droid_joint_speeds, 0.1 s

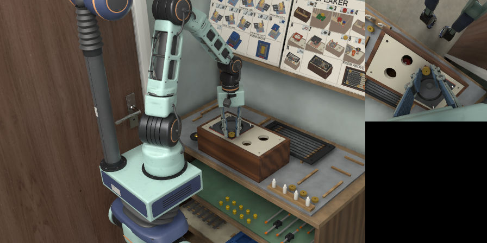R joints -26 17 -20 127 9 37 129, 397 52 152, 0 0 -100, -77 64 0, 31. Torso joints 379. Base. Camera -675 -999 1090, 54 67 -51, 75 -65 -7

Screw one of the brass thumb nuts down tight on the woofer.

[0.12, 0.00, 0.14, 0.00, -0.06, -0.02, -0.56, 0.72, 0.000, 0.000, 0.000, 0.00]
